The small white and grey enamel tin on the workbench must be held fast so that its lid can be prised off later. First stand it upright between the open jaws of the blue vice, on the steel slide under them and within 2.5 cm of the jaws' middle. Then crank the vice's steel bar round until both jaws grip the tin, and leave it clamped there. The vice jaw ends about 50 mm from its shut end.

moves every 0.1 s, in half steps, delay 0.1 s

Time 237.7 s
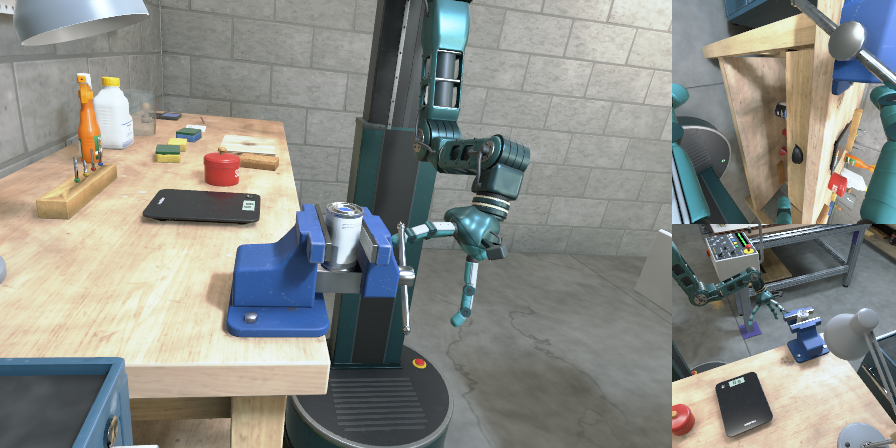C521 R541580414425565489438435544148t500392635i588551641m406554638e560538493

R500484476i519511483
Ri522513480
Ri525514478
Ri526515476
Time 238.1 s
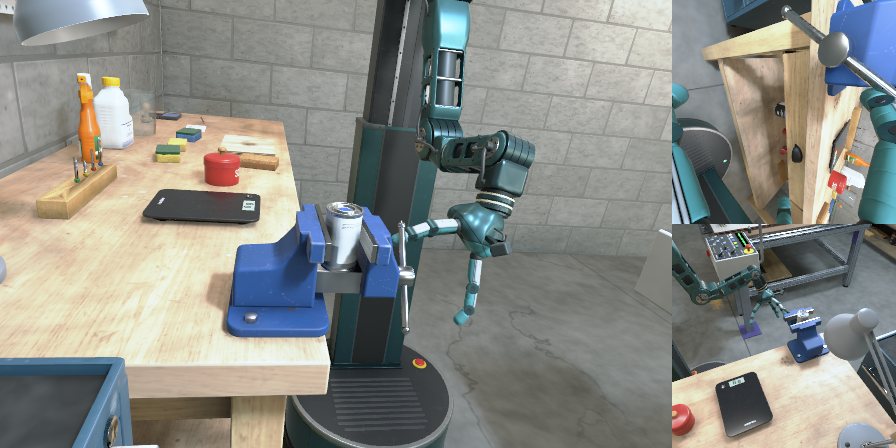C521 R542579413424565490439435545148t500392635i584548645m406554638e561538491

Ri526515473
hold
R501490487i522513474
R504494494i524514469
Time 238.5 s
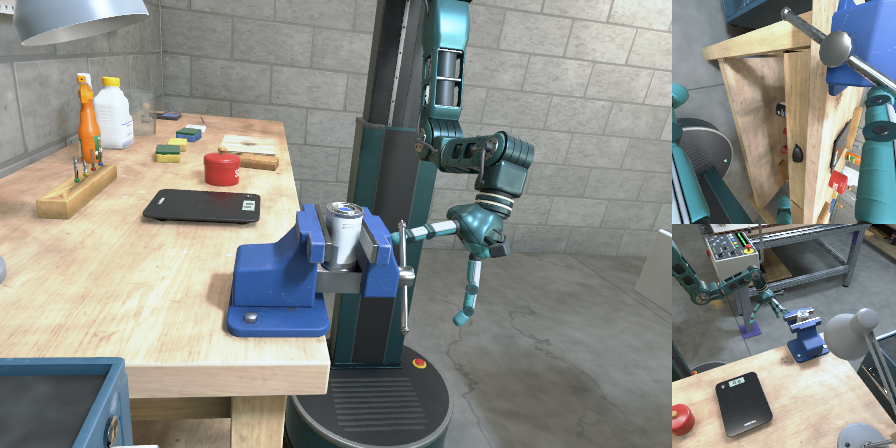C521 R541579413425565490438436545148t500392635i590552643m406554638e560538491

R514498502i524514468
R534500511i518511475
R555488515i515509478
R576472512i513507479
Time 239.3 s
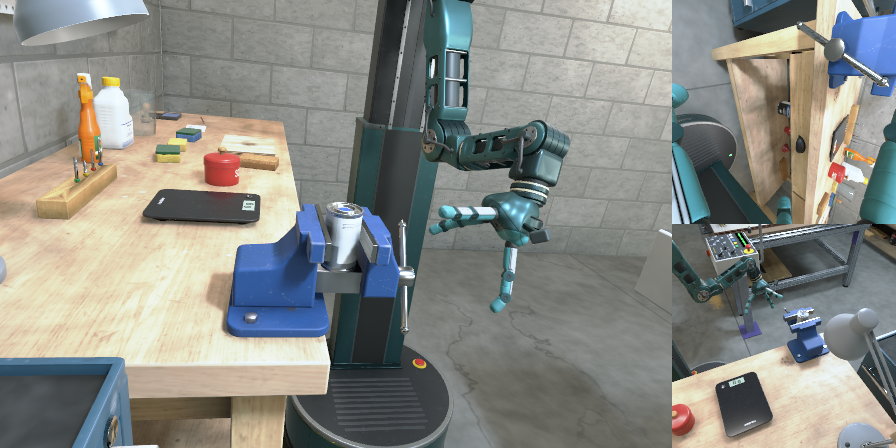C521 R558572417424564488438435544148t500391635i606561627m406554638e565538491

R518472505
R510488502
Ri500500499
hold
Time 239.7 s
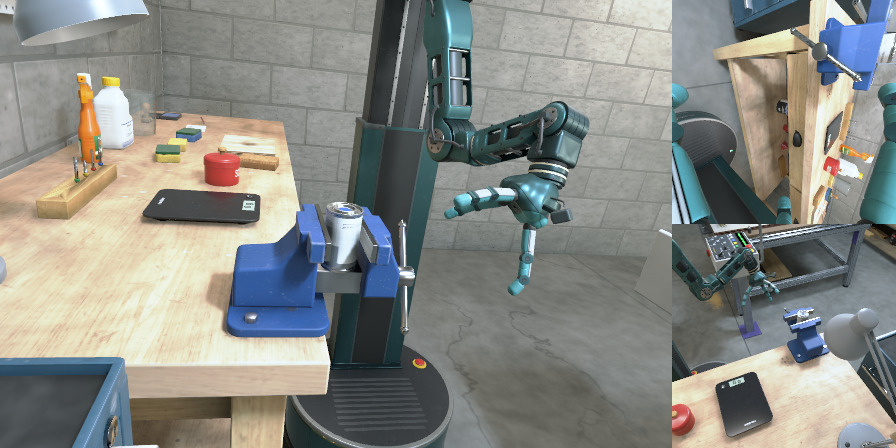C521 R563565418424564488438435544148t500391635i595555637m406554638e568537489

hold
hold
hold
R500500500
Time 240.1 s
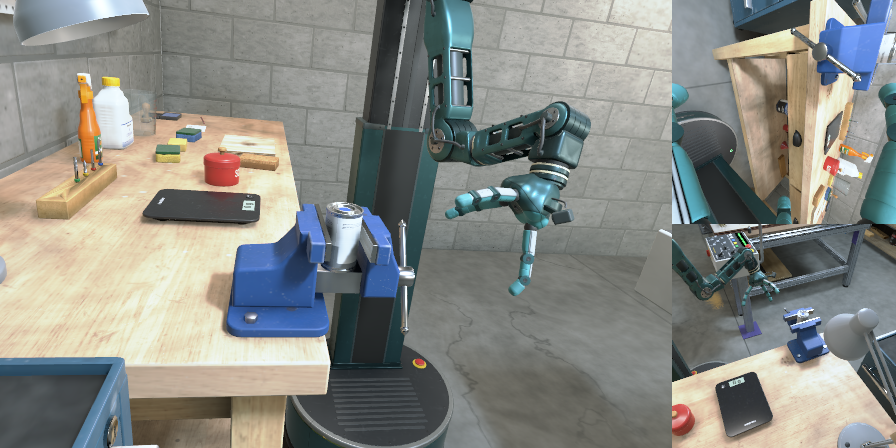C521 R563566418424564489438435544148t500391635i595555637m406554638e568537489

hold
hold
hold
hold
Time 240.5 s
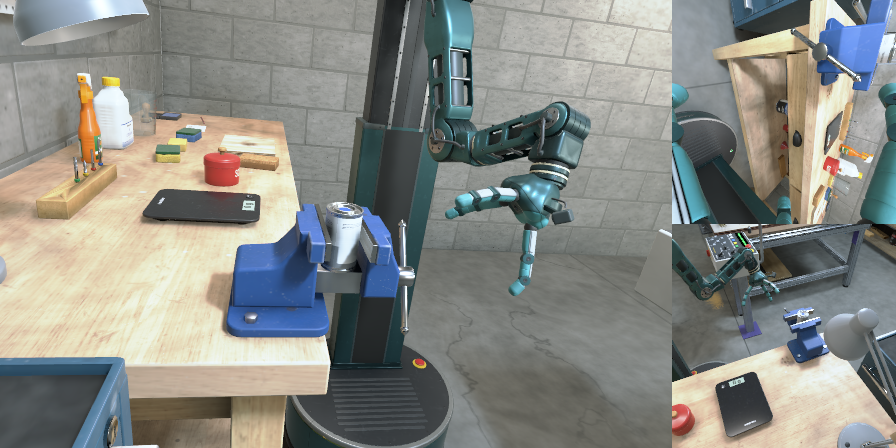C521 R563566418424564488438435544148t500391635i595555637m406554638e568537489

hold
hold
hold
hold
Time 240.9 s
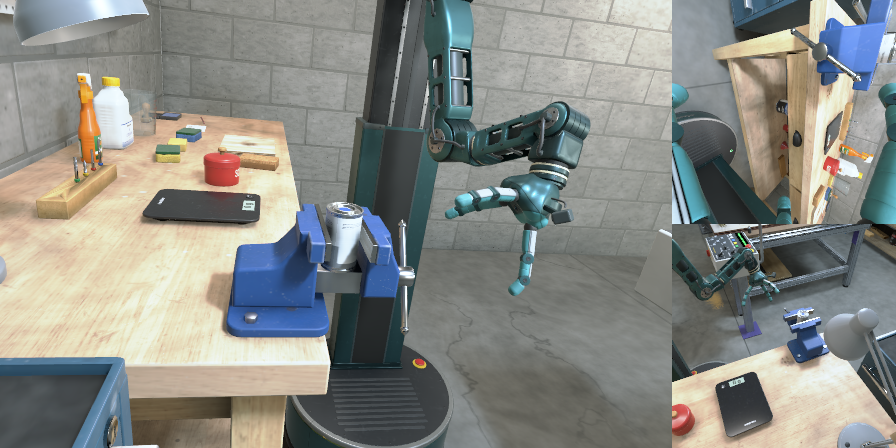C521 R563566418424564488438435544148t500391635i595555637m406554638e568537489

hold
hold
hold
hold
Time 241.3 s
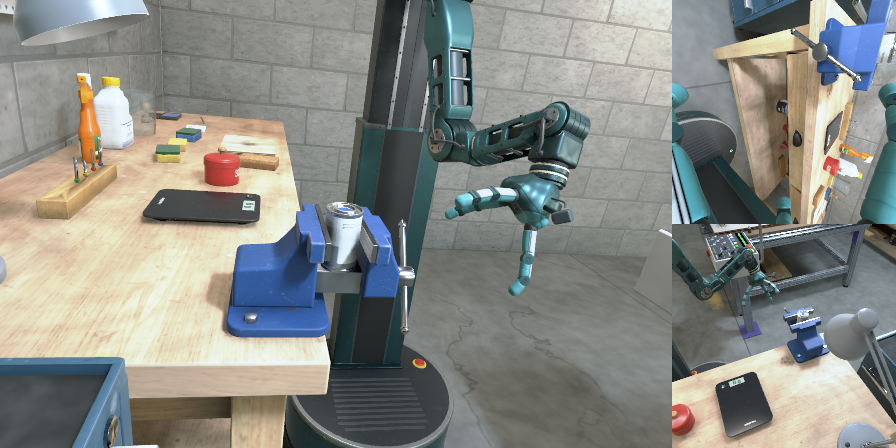C521 R563566418424564488438435544148t500391635i595555637m406554638e568537489

done
